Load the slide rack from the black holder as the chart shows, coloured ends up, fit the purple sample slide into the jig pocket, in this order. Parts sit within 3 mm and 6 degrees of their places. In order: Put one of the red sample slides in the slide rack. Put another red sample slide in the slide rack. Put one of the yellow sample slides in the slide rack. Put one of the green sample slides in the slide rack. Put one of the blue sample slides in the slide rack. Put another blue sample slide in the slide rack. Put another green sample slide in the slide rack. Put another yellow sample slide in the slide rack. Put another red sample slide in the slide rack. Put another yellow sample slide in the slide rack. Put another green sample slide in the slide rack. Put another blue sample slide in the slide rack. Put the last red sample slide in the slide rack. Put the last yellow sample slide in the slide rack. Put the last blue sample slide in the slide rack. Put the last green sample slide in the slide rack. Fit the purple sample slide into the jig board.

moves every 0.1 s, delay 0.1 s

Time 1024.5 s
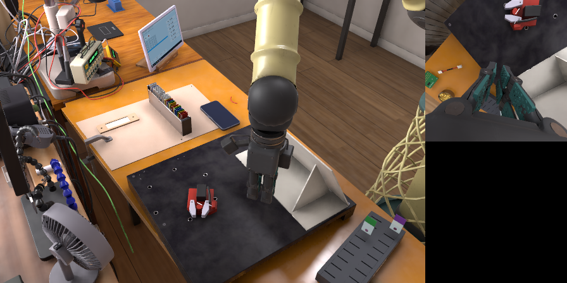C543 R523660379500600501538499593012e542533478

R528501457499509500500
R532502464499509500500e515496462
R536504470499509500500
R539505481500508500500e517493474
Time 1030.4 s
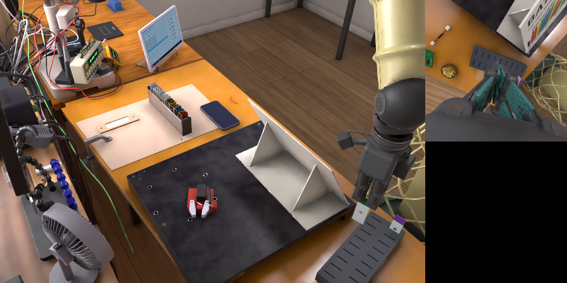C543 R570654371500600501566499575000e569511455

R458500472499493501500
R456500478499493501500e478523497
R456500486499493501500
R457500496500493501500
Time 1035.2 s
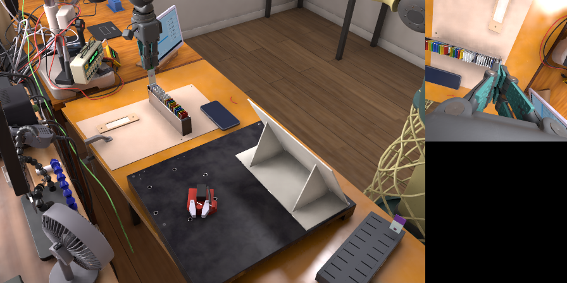C543 R447668526500600500443500582000e552580580

hold
hold
hold
hold
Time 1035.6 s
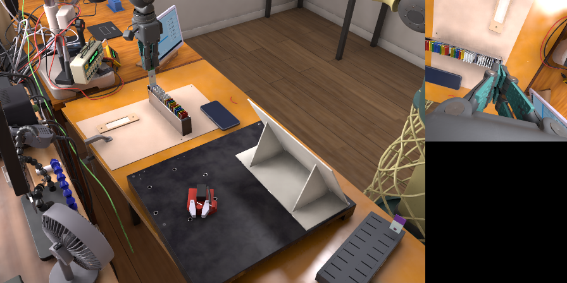C543 R447668525500600500443500582000e552580580

R502501500
R503502499
hold
hold
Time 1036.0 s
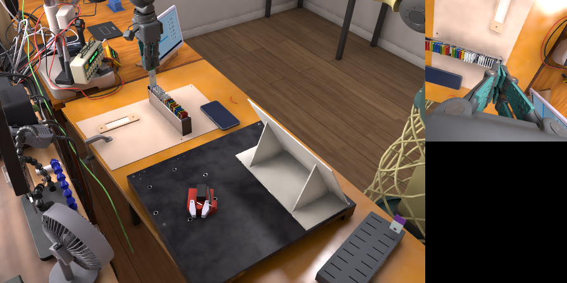C543 R447668525500600500443500582000e552580580

hold
hold
R501502501
R501504501
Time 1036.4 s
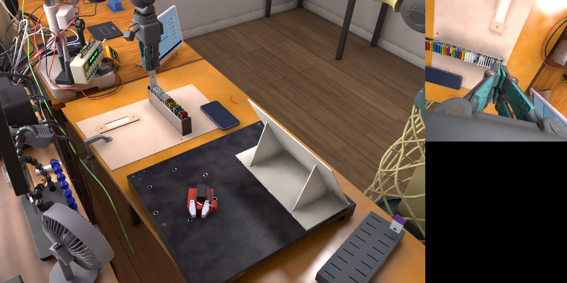C543 R448668525500600500443500582000e552580580

R501504500
R501505500
R501505500
R502506500
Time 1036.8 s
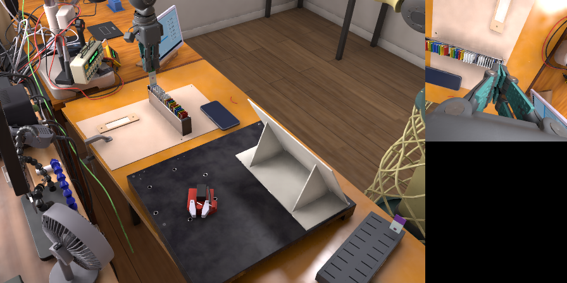C543 R447670525500600500443500582000e551581580

R502507500
R502507499e497510499
R502506499
R502505499
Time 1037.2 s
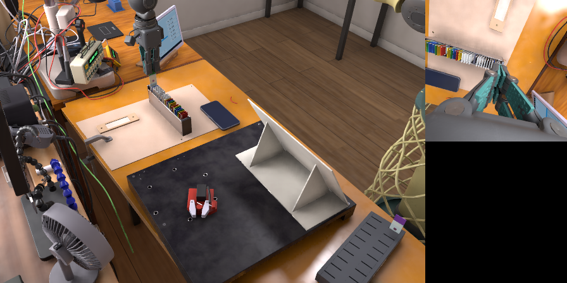C543 R448672525500600500443500582000e551582580

R501503498
hold
R502500499
hold
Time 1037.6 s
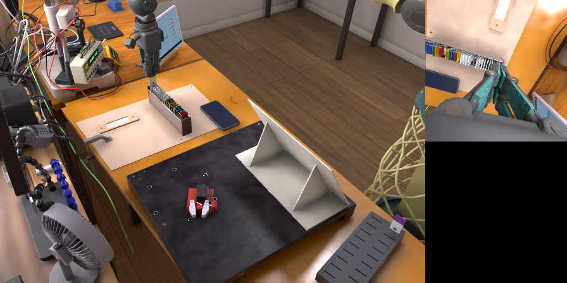C543 R447674525500600500443500582000e551582580

hold
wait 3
R502499499
hold
hold
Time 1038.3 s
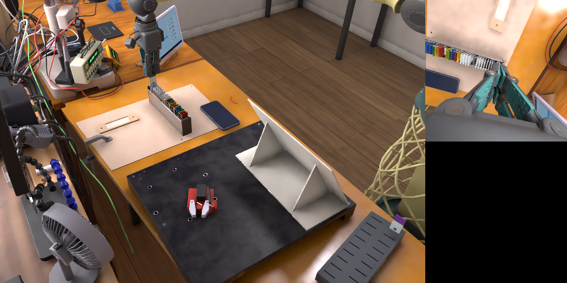C543 R447674525500600500443500582000e551582580

hold
R502503499
R502506499
R502510499
R502512499
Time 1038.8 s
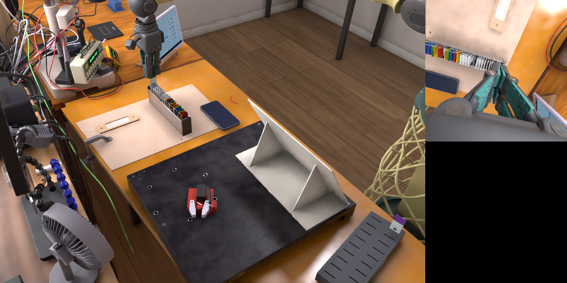C543 R448676525500600500443500582000e551582579

R502513500
R502513500
R502512500
R502509500
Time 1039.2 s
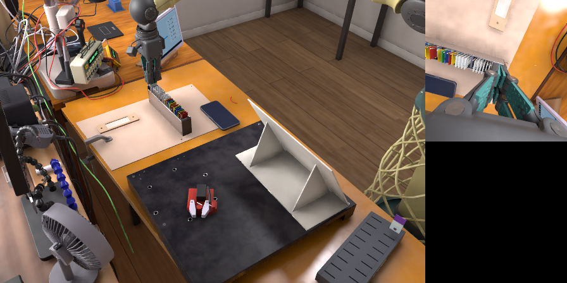C543 R448681525500600500443500582000e550583578

R502507500
R502505500
hold
R501500499
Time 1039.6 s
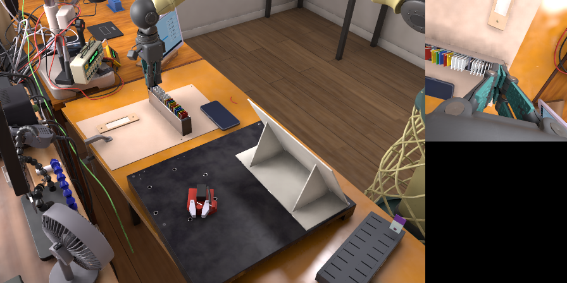C543 R448684525500600500443500582000e549584578

R502500499
hold
R502500499500500500514
R502500499500500500506
hold
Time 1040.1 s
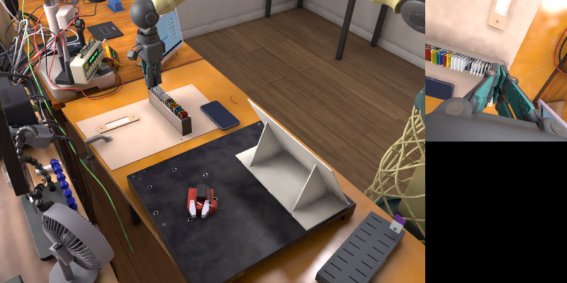C543 R448684525500600500443500582007e549583578

hold
hold
hold
R501495499
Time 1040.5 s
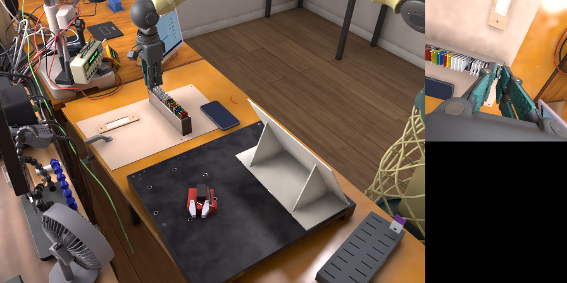C543 R448684525500600500443500582012e549583578

R501490499
R502483499e501505503
R504478499
R504473496
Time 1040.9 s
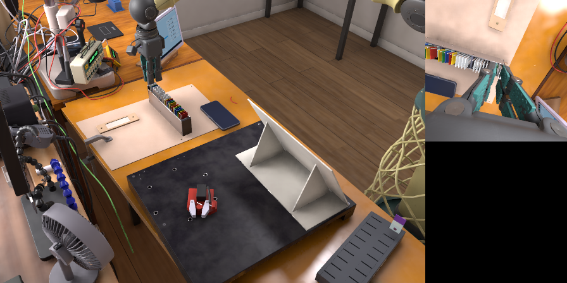C543 R448679525500600500443500582012e550583579

R506471492
R510472483
R514475474e498495496
R519480463
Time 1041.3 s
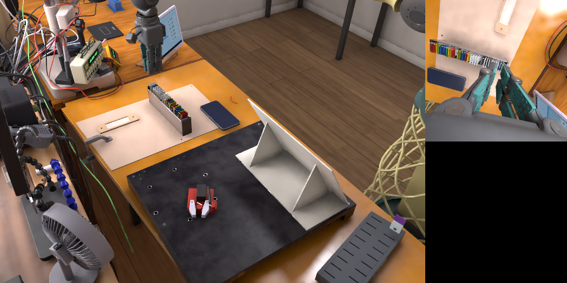C543 R450667520500600499443500582012e552580580

R523486457
R524489453e493490487
R524492451
R523493451e491491484
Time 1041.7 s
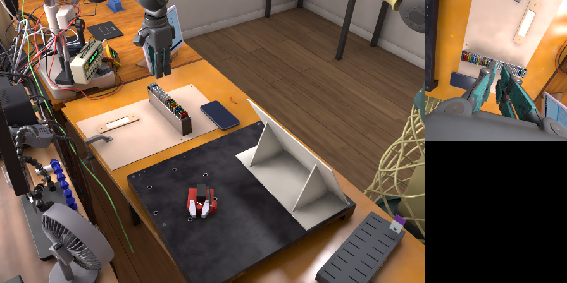C543 R459661502500600500443500582012e551572576

R523492452
R522494453e490491483
R521494453
R520494454e491490479
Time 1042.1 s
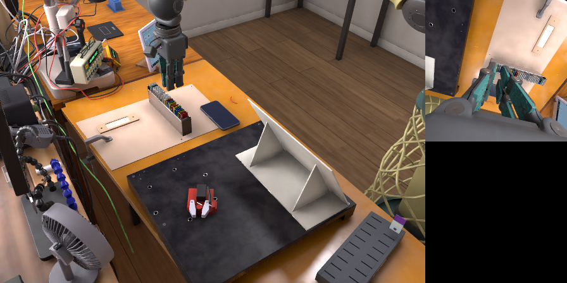C543 R470657480500600501443499582012e547563566

R520494456
R519494457e492488477
R518494458
R518495458e493486472
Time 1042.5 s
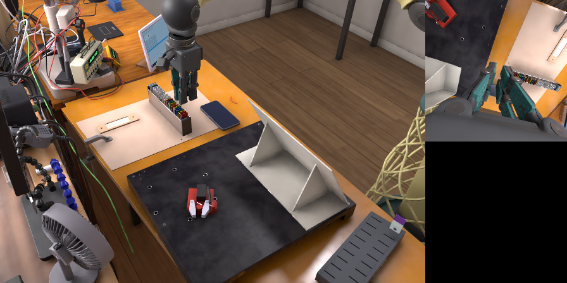C543 R480653459500600501443499582012e543556554

R521493455
R524491452501499499500e493484465
R526491451502499497500
R525494453503499496500e492487457
